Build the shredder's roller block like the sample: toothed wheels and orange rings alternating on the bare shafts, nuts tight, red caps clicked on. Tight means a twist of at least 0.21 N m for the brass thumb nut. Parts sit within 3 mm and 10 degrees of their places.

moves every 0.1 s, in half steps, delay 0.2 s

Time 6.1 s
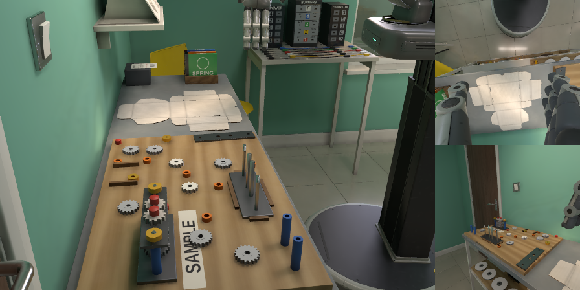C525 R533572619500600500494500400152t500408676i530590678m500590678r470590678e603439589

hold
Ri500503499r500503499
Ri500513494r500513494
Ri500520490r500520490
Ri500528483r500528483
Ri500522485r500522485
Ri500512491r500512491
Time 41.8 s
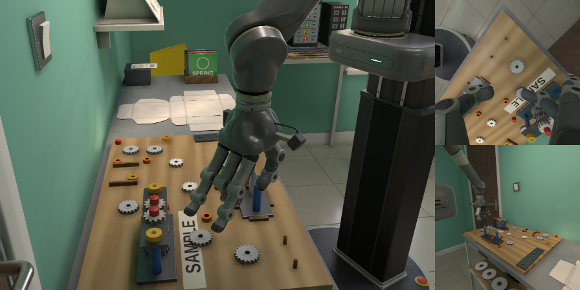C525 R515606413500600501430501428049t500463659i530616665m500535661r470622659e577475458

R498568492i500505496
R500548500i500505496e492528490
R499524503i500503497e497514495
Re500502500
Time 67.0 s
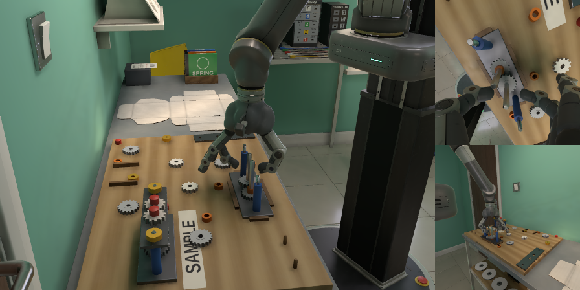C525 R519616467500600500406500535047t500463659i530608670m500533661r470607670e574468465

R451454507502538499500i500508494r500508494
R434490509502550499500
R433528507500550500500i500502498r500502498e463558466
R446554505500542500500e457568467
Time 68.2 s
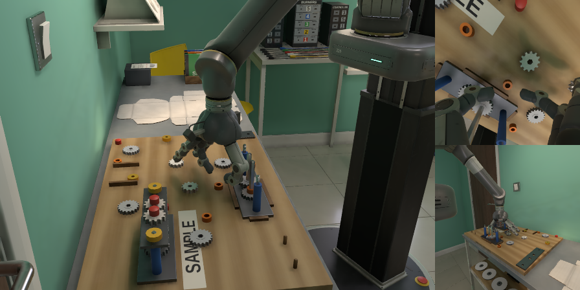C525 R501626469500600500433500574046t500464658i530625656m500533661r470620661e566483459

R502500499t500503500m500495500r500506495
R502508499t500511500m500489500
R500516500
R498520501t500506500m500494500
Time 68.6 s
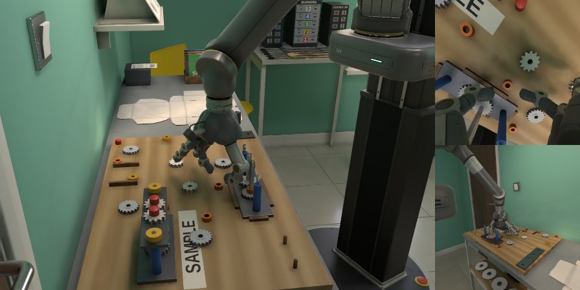C525 R501626469500600500433500574043t500465658i530625657m500531660r470620661e566483459

R500520500t500503500m500497500
R500520500t500502500
R500518500
Rt500500499i500499501m500497499
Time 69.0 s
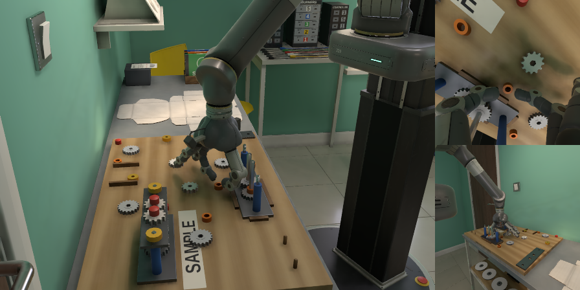C525 R501630469500600500433500574026t500473658i530625657m500523661r470624657e565485458

Rt500502498i500495504m500494497r500498502
R501500502t500502500i500499500m500500499r500500499
Ri500501499
Rr500502498
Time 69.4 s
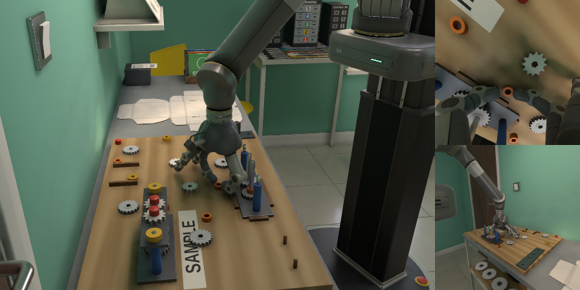C525 R501632469500600500433500574021t500475657i530622659m500519659r470624658e564487458

Rm500502501r500503497
Rt500505500m500496501r500504496
Rr500504496
Rt500505500m500495500
Rt500504500m500495500
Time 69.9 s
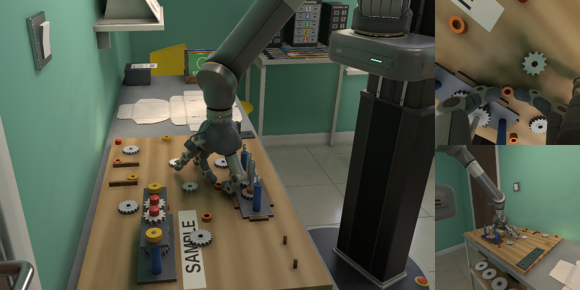C525 R501632469500600500433500574021t500477658i530625657m500521660r470620661e564487458

Rt500500499i500499501m500497498r500504496
Rt500501498i500494505m500495497r500502499
R500500500i500493506r500499500
R500498500t500503499i500492506m500495499r500499501
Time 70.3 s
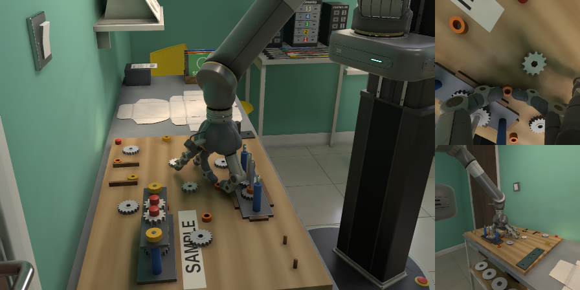C525 R501632469500600500433500574014t500480658i530625657m500518661r470620661e564487458

R500486500t500504499i500492506m500495499r500495504
R500472500t500504498i500492506m500495498r500492506
R500450500t500505498i500492505m500493497r500494504
R500426500t500506497i500492505m500492496r500494504
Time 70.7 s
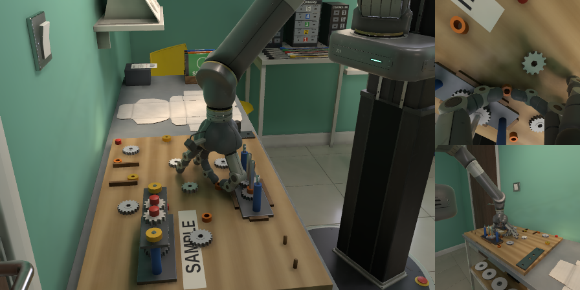C525 R501631469500600500433500574013t500480658i530616664m500516660r470619662e564486458

R511412499499496498500i500492505m500491496r500493505
R529410498500488500500t500507497i500492505m500490495r500492505e554434518
R550424495502478499500i500492505r500493504
R570446491502470499500
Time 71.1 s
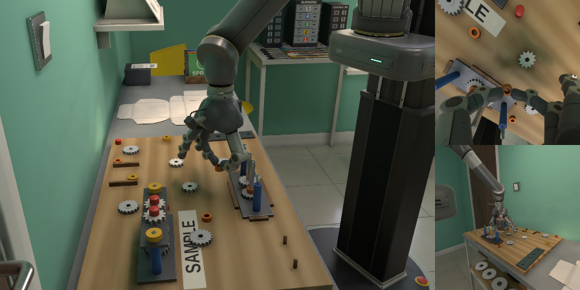C525 R502616469500600499432500573013t500480658i530606670m500516660r470610668e570475461

R568476490502472499500i500495502r500495503
R551502493501478497500i500498501r500495503
R529512495501486497500i500498501r500495502
R511508499i500498501r500498501
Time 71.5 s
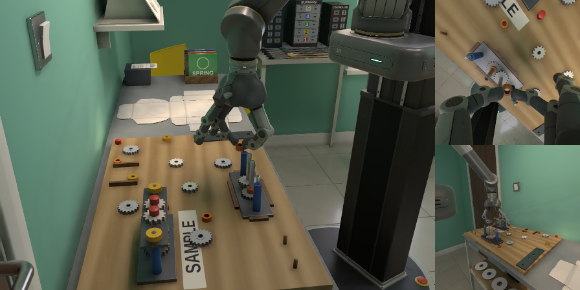C525 R515604467499600500419499559012t500480658i530598675m500516660r470602673e583462466

R504502500r500498500
Rr500497501
hold
R499504503
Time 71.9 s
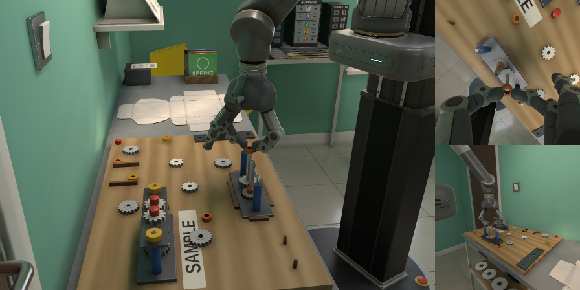C525 R519605467500600500416500554012t500481658i530596676m500516660r470598675e584461466

R499510503
R499518503
R498524501
R498532501
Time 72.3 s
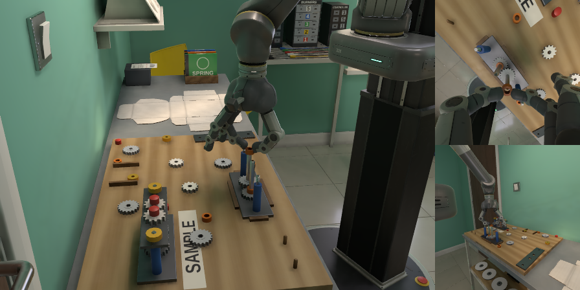C525 R519606467500600500416500554012t500481658i530595676m500516660r470595676e583462466

R500544500
R500550500
R500552500
R500542500e482528487
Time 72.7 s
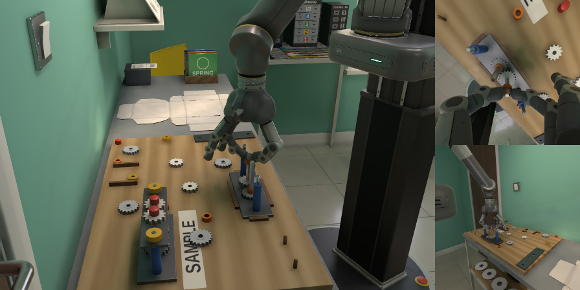C525 R519614467500600500416500554012t500481658i530595676m500516660r470595676e579467464

R501530502e488520491
R503516501e493510495
R500506500
hold
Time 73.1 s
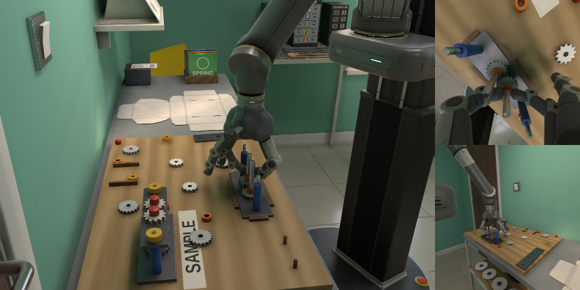C525 R519623467500600500416500554012t500481658i530595676m500516660r470595676e575473461

hold
Rt500505497m500493497
R498498501t500502499m500497499
Rt500499500m500501500
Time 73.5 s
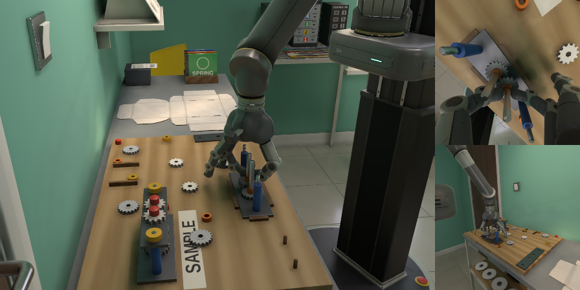C525 R519624467500600500416500554012t500481658i530595676m500516660r470595676e574473461

R500496500t500497500m500502500
R500482500t500496500m500504500
R500464500t500492500i500508496m500508500r500508496
R500440500t500486501i500517491m500515500r500519490
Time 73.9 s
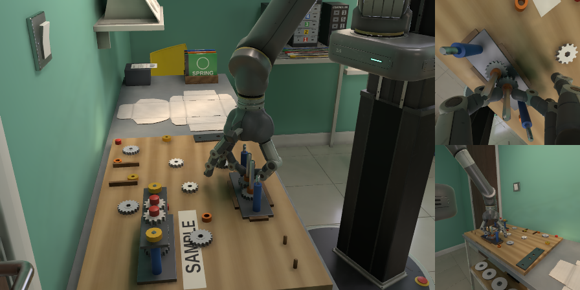C525 R519623467500600500416500554015t500479658i530595676m500517660r470595676e574473461

R499420503t500486501i500520487m500515501r500520488
R487414509500502500500t500490500i500519487r500516489
R471424518500506500500m500505500r500506495
R444448535499510503500i500509493r500507495
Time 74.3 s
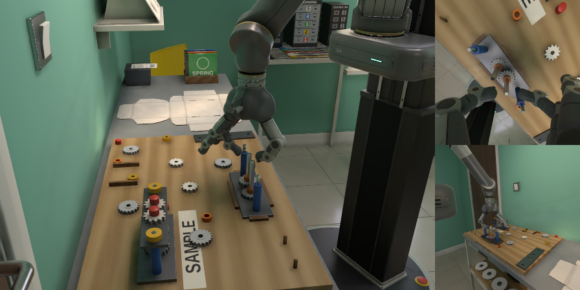C525 R519609467500600500416500554042t500467659i530612667m500532661r470614666e580465465

R422472550499514503500
R412492556498516501500e443520509
R412508556497516504500i500502498r500507494e437530505
R414518555497516504500i500501499
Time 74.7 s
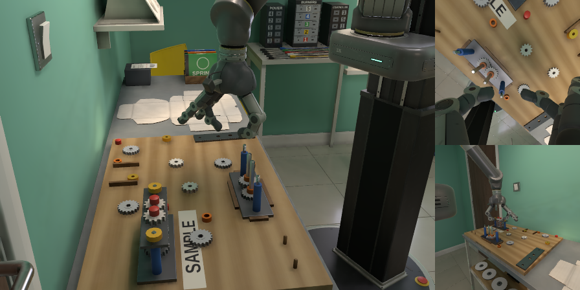C525 R505599476498600499421499561048t500463658i530623658m500535661r470619662e578460470

R415522556497516504500
R413528557498516505500i500502498
R415532556497516506500
R417534553496516505500
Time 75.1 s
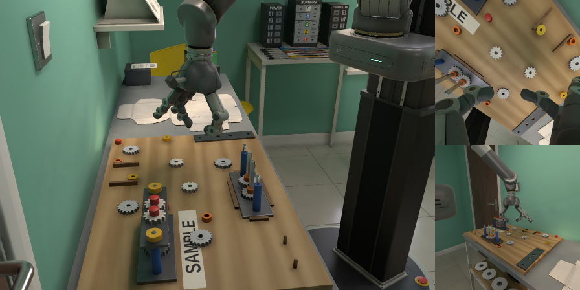C525 R486603488496600498429499571049t500463659i530623659m500535661r470624657e563467472

R417534553496516505500
R418536554497516506500
R420538553497514506500e438560528
R419540552496514505500
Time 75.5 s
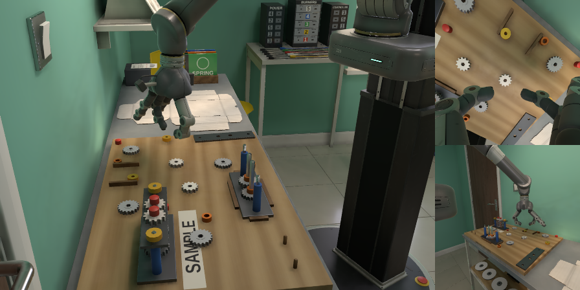C525 R467610501493600496438499579049t500463659i530623659m500535661r470625657e547478478

R418542550497516504500
R420542549496516505500
R427540545496514505500
R442532536498510505500
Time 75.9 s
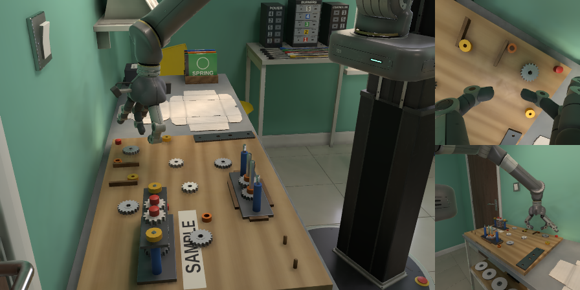C525 R449620512491599495448500585049t500463659i530623659m500535661r470625657e533492485

R462522523498506505500
R483510510
R495502503499502503500
hold
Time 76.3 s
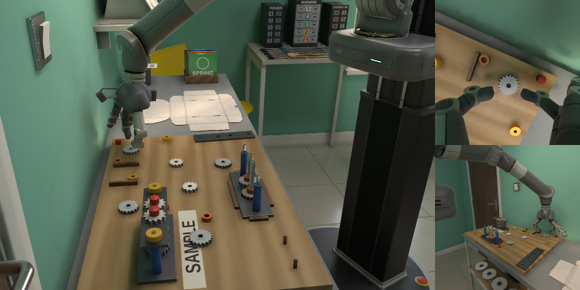C525 R438626519488599493454500589049t500463659i530623659m500535661r470625657e524504494

hold
R499512498
R497526499
R498530501
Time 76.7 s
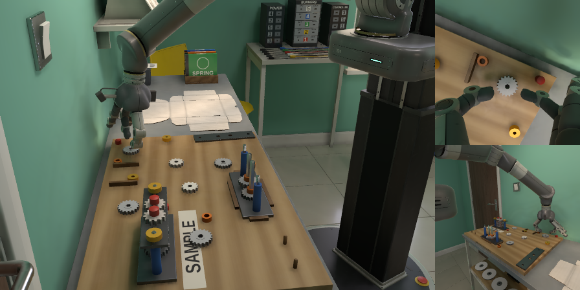C525 R438626519487599493454500589049t500463659i530623659m500535661r470625657e524504494

R500524500
R502514499
hold
hold
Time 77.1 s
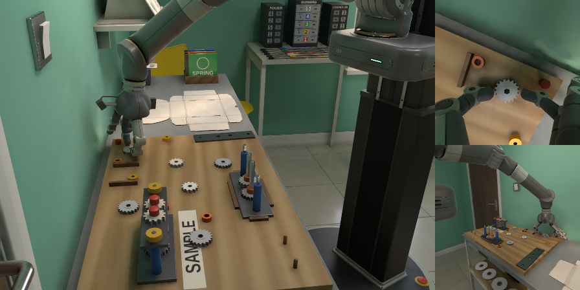C525 R438632519488599493454500589049t500463659i530623659m500535661r470625657e522508495

hold
Rt500505499i500502498m500495499
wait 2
Rt500504500m500495500
Rt500503499i500502498m500497499
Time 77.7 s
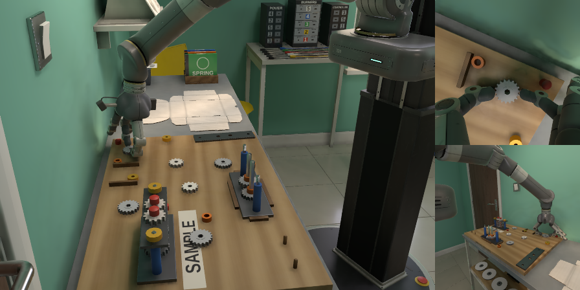C525 R437632519487599493454500589043t500466658i530622659m500532660r470625657e522508495

Rt500504499i500500499m500495498r500498502
R500500500t500504499i500499501m500495498r500496503
R500498500i500499501r500495504
R500486500
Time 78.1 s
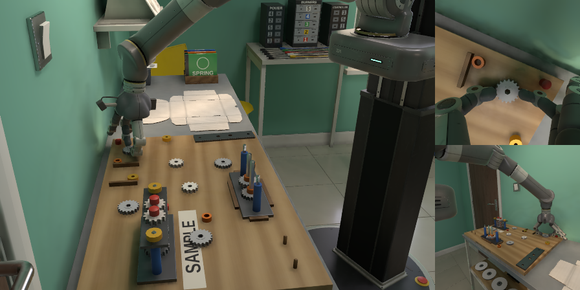C525 R437632519487599493454500589039t500468658i530621661m500530660r470624657e522508495

R502470499t500505498i500499501m500494498r500494505
R515452490500496500500i500498502m500493498r500492506
R536440473500492500500t500505498i500497502m500492497e531444469
R555438458502488499500t500506498i500497502m500491497r500495503
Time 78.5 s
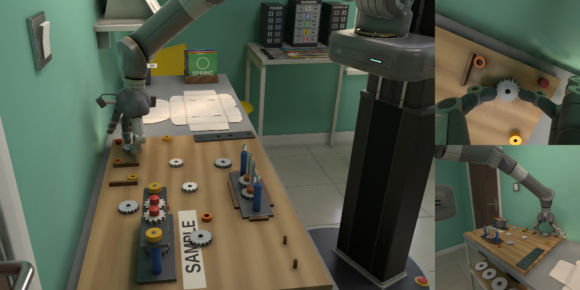C525 R438629519487599493454500589039t500468658i530619662m500530660r470619662e523506494

R569448448502486499500i500496503r500495503
R577458441501484497500t500507497i500493505m500490496r500494504
R581466439501482497500t500508497i500493505m500489496r500493504
R582470438501482497500m500488495r500493504
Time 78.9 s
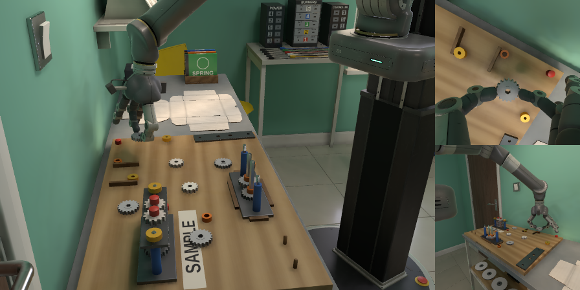C525 R449617511487599493447499585038t500468658i530615665m500530660r470610668e532491487

R584474437499482498500i500496503m500487495r500494503
R584478437499482498500t500509496i500496502m500486494r500495503
R582480438501482497500m500485494r500495503e562456472
R582482438501482497500t500510496i500498501r500495502e562462472
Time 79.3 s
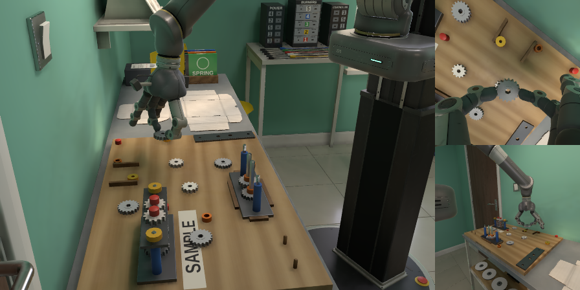C525 R467610497489599491436500577038t500469658i530609670m500530660r470603672e545477480

R583484436499482498500i500495503r500496502
R584486437499482498500i500494503r500497501
R584488437502482499500
R584490437502482499500
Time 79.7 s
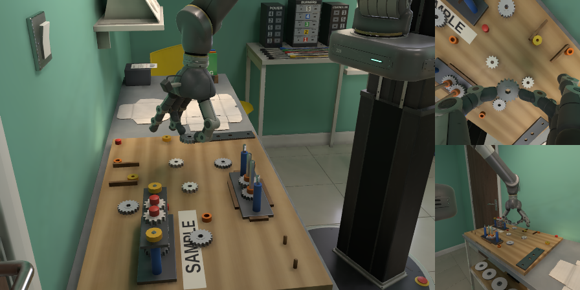C525 R485606483491599490426500568038t500469659i530605672m500530660r470597675e559467475

R584492437499484498500i500496502
R582496438499484498500
R581498439499482498500
R569504448500484500500e544490489
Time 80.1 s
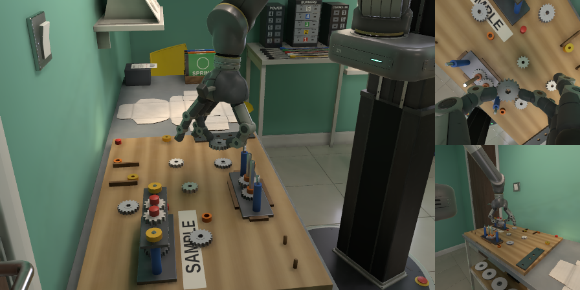C525 R504604469492599489418500557038t500469659i530599675m500530660r470595676e573459473

R549510464500490500500e528498489
R527510483499494498500e510502494
R510504492e502500499
hold
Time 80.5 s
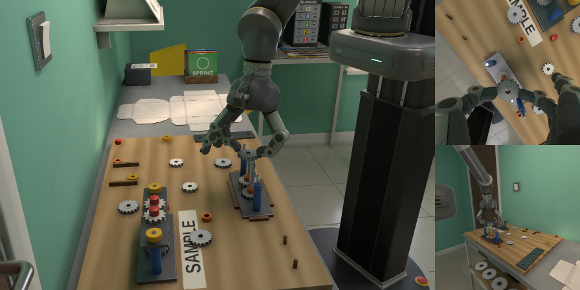C525 R519605458493599488412499548038t500469659i530596676m500530660r470595676e582457471

hold
hold
R499498503500504500500
R501496502500506500500
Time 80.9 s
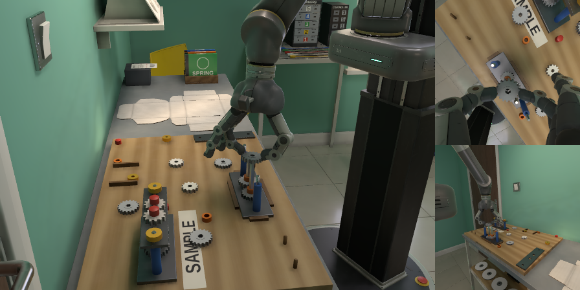C525 R520605457494599488412500547038t500469659i530596676m500530660r470595676e583457471

R503496501500508500500
R501498502500508500500
R500506500
R500514500
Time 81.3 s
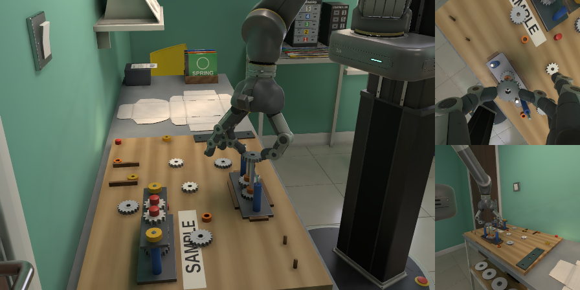C525 R521605457493599488414500550038t500469659i530596676m500530660r470595676e583457471

R500522500
R500526500
R500538500
R501548502
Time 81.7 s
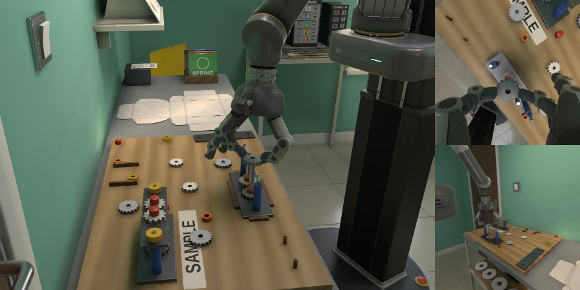C525 R521608457493599488414500552038t500469659i530596676m500530660r470595676e582459470

R500552500
R500550500
R500538500
R501524502
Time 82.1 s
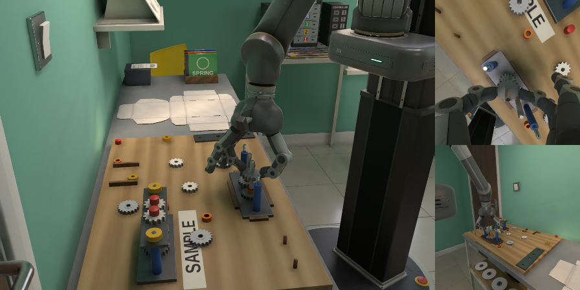C525 R521618457493599488414500552037t500469659i530596676m500530660r470595676e576464467

R501510502
hold
hold
R500500500t500505498m500492497
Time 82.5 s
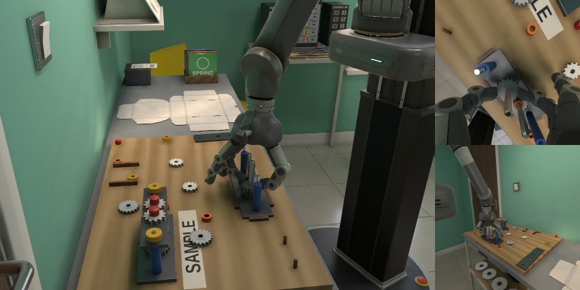C525 R521624457493599488414500552037t500469659i530596676m500530660r470595676e572468466

Rt500500499m500499500
R500498500t500498500m500502500
R500496500t500497500m500503500
R500482500t500495500i500502499m500504500r500502499
R500464500t500496500i500515492r500515492
R497436502500502500500i500517490r500517491e543464511
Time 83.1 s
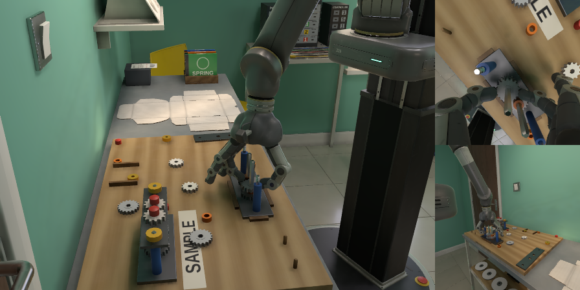C525 R521624457493599488414500552040t500468658i530596676m500531660r470595676e572468466

R488418507500506500500i500516490r500516490
R467426518502520499500i500512491r500515489
R440446531503534496500i500512490r500513490
R417476539503546494500r500509493
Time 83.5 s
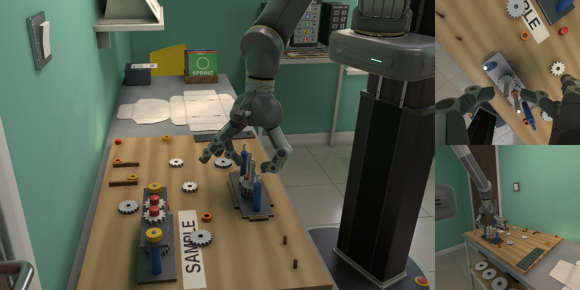C525 R519611458493599488416500554046t500464658i530612667m500534660r470611668e580460469

R406500545504554495500i500506495r500505496
R404516546503558498500
R404524546502556499500
R405530548502556499500
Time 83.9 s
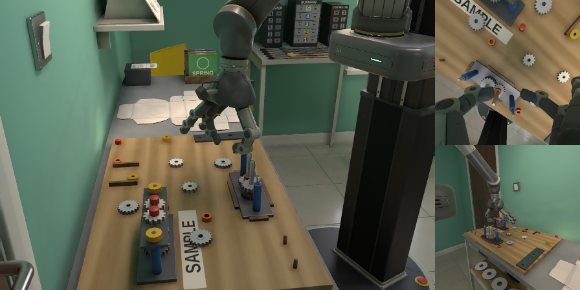C525 R503604466493599493438501578046t500464658i530623658m500534660r470623658e577464467

R406534550502556499500e439580481
R405536548501554502500e440584487
R406536545502554503500
R407536547502554503500
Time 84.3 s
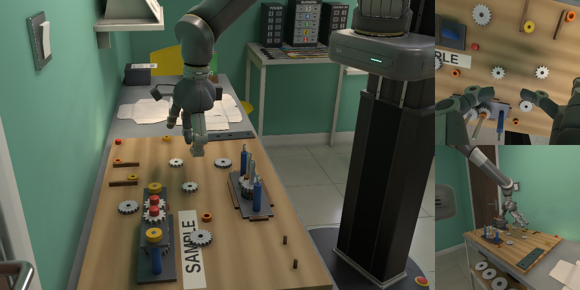C525 R482610477493600498478500597046t500464658i530625657m500534660r470625657e563481462

R407534547502554503500
R407534547500554504500
R407532547501554506500
R407526547501554506500
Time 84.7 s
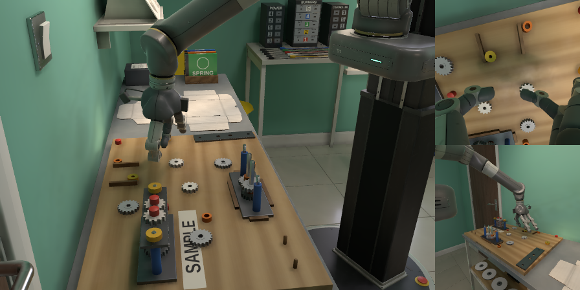C525 R461618487492600503519499598046t500464658i530625657m500534660r470625657e549500463

R411520542499552507500
R428512535499540507500
R450506525501528506500
R476500511500514504500
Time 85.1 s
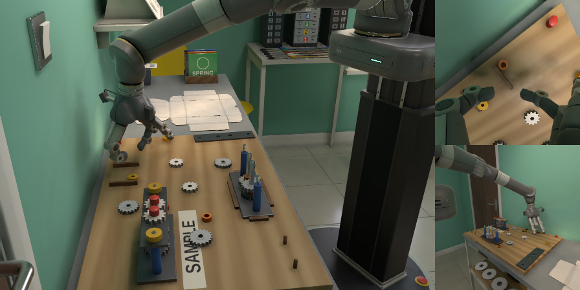C525 R441625498491599508558499582046t500464658i530625657m500534660r470625657e536517471

R492498502
R499498498
hold
Rt500503500m500497500
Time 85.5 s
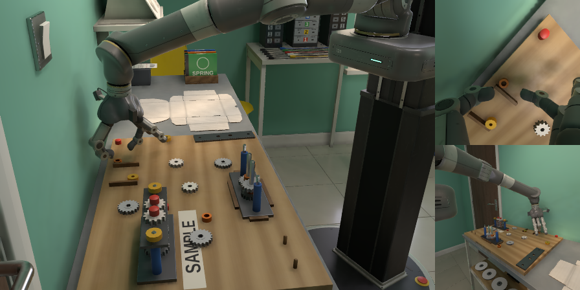C525 R434625501490599509568500573046t500464658i530625657m500534660r470625657e532522476

R497506499t500510500m500489500
R495512498m500489500
R493516499t500506500m500494500
R494514501t500503499m500496499
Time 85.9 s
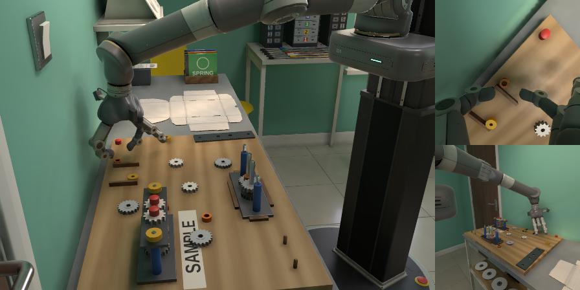C525 R434626501490599509568500574040t500467658i530625657m500531661r470625657e532522476

R494514501t500502500
R492514498
R495514498t500499499m500498499
R497514499t500502498i500496503m500493498r500496504
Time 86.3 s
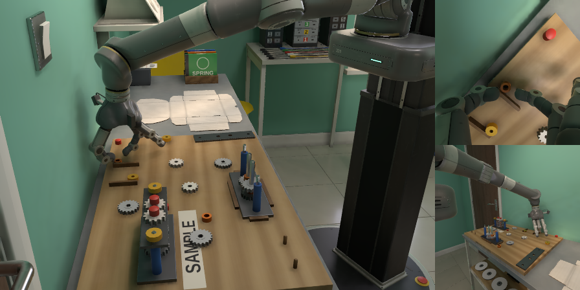C525 R433629501490599509568500574026t500474658i530625657m500523660r470625657e530525478

Rt500500499i500499500m500498500r500500501
Rt500502500i500496503m500496498r500496503
Rt500500502i500503498m500504501r500501498
Rt500500503r500503497
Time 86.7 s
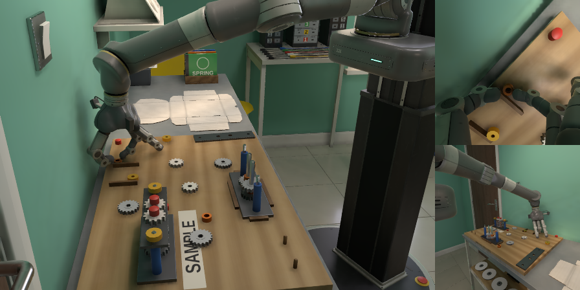C525 R432631500490599509568500574019t500476656i530622659m500518659r470623658e530527479

R502506503t500502503m500498502r500506495
Rt500504502m500496501
hold
Rt500503502m500495500
